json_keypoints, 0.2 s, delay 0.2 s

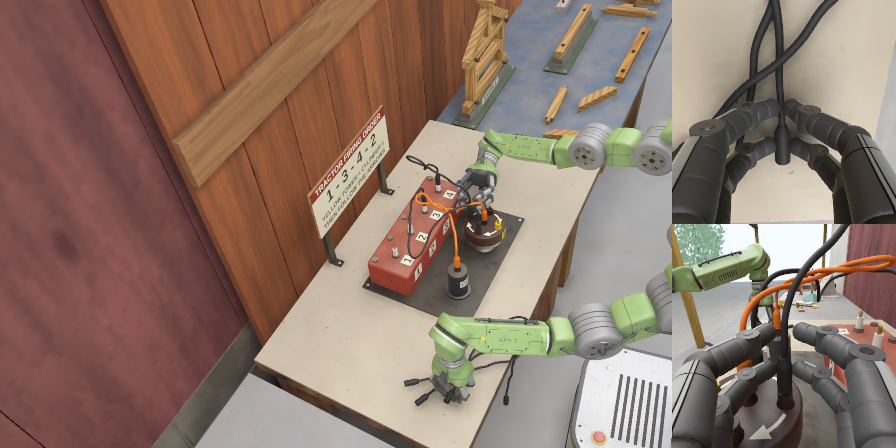R 602 -97 154, 0 100 3, 100 0 -2, 13, tips 19 -13 147, 18 15 147, -18 14 147, -18 -15 147. L 513 388 7, 0 0 -100, -97 23 -1, 1, tips 19 6 147, 18 -11 147, -18 -14 146, -18 12 146. Base. Camera 271 1082 1423, 38 -57 -73, -90 -39 -16
{"right": {"points": [601.5, -216.5, 150.8, 585.4, -96.5, 154.2, 618.0, -96.6, 153.6], "thumb": [18.7, -13.4, 146.7], "index": [18.4, 15.2, 147.0], "middle": [-18.4, 14.3, 146.7], "ring": [-18.4, -14.6, 146.9]}, "left": {"points": [512.6, 388.3, 127.4, 502.8, 390.2, 7.3, 523.5, 385.4, 7.4], "thumb": [18.6, 6.0, 147.3], "index": [18.4, -11.3, 147.3], "middle": [-18.4, -13.6, 146.0], "ring": [-18.4, 11.8, 146.0]}, "base": [0.0, 0.0, 0.000]}

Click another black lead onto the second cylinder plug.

{"right": {"points": [601.9, -216.3, 150.5, 592.1, -96.3, 153.9, 612.1, -96.4, 153.5], "thumb": [18.7, -5.1, 146.7], "index": [18.4, 5.7, 146.1], "middle": [-18.4, 13.9, 146.1], "ring": [-18.4, -13.9, 146.8]}, "left": {"points": [512.3, 387.8, 124.3, 502.9, 389.8, 4.3, 522.4, 385.2, 4.3], "thumb": [18.6, -8.4, 140.9], "index": [18.4, 9.9, 137.7], "middle": [-18.4, 2.8, 139.4], "ring": [-18.4, -4.8, 138.7]}, "base": [0.1, 0.0, 0.000]}
